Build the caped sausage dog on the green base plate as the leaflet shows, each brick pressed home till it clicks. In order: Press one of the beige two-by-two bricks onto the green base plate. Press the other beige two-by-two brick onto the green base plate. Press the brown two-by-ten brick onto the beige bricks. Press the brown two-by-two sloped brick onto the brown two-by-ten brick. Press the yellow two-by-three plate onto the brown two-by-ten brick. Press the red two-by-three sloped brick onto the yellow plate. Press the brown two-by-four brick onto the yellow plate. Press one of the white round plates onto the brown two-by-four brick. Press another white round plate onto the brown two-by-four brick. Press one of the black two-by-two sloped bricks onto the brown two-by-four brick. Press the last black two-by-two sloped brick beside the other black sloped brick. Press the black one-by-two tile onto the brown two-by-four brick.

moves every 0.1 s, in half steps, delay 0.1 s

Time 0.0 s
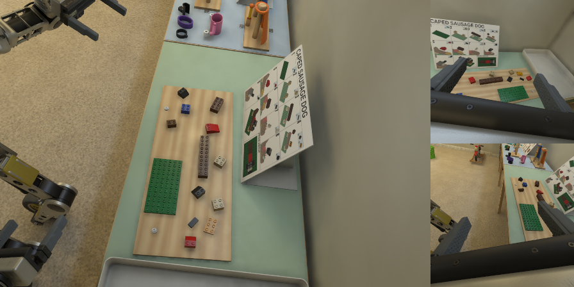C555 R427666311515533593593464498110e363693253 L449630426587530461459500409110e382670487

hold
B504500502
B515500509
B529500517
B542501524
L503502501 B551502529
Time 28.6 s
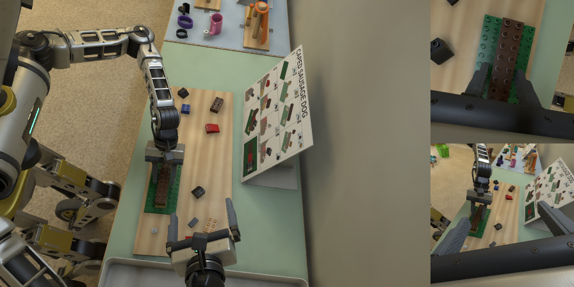C555 R510658318496533594592464517110e452681264 L484726367498590456400500505043e458666457

L501452556502490499500
L501464586500488500505
L501474602501488502500
L501478606503488501500e434476568
L500480609503486501500
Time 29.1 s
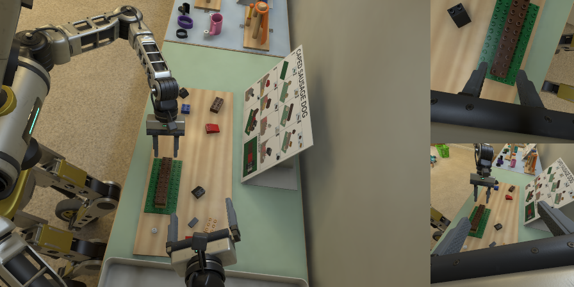C555 R510658318496533594592464517110e452681264 L485715388502591458400500494048e449660471

L500482609503486501500
L502482608503488501500
L501482606503488501500
L501484606503488501500
L501488602503488501500
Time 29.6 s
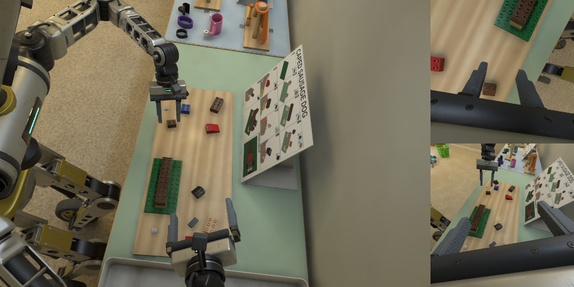C555 R510658318496533594592464517110e452681264 L485710418508591460402500481048e428656486

L499506578503490501500
L500520550503490501500
L502518524
hold
hold
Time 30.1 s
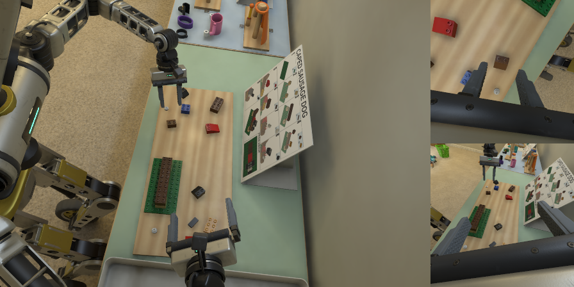C555 R510658318496533594592464517110e452681264 L485711433510592462404500474048e417655490

hold
hold
R503504505496500502500
R506508515494502506500
R509514525490504510500e504490500
R513522532486506512500e506486499
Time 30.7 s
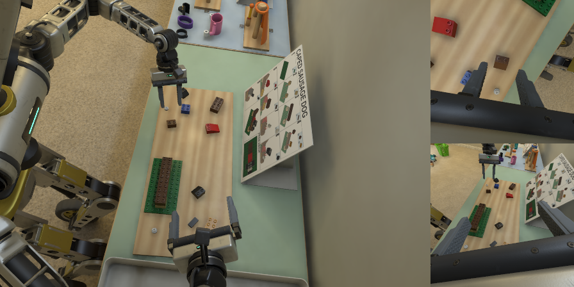C555 R511660320496536593593467517110e453680264 L485711433510592463404500474048e417655490

R516530537483510514500e507486501
R516538541477512517500e509480500
R517546543476514518500e509478500
R518554541473516517500e509478500
R517562539471518518500e511472499
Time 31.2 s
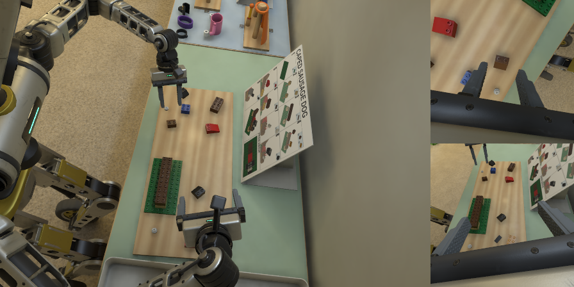C555 R515670331498553585598485512110e455675264 L485711433510592463404500474048e417655490

R515566533470522516500e507472496
R513570525469522515500e509472500
R513572516470522512500e506474499
R511574508471524509500e505476497
R508570498474522507500e502476495
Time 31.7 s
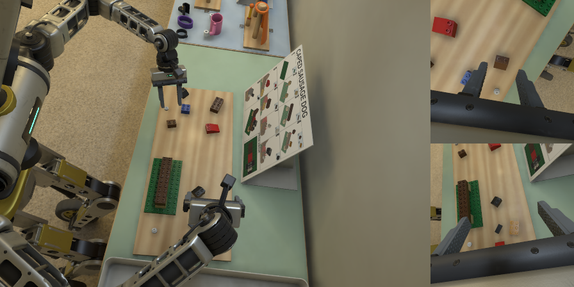C555 R519689338505575566600500493110e458668265 L485711433510592463404500474048e417655490

R509566491476520506500e503474496
R508560486477520504500e504476498
R506552485480516502500e501482497
R503542485485514501500e502486499
R501532486489512501500e502488499
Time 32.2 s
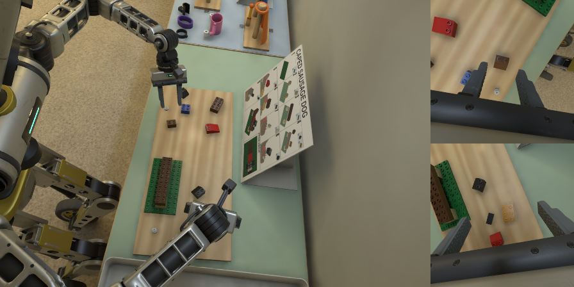C555 R521706336511588547597501475110e459662264 L485711433510592463404500474048e417655490

R500524488491508500500e498492496
R501514493e499496498
Re500500500
hold
hold
R500500500
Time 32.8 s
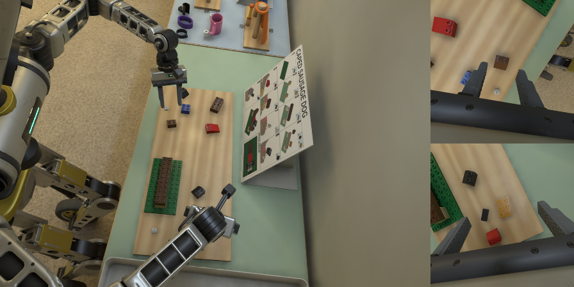C555 R521710333513590542596500470110e459660264 L485711433510592463404500474048e417655490

hold
L498510501
L498532501500502500500
L497548504
L497550504500502500500
L499538503500502500500
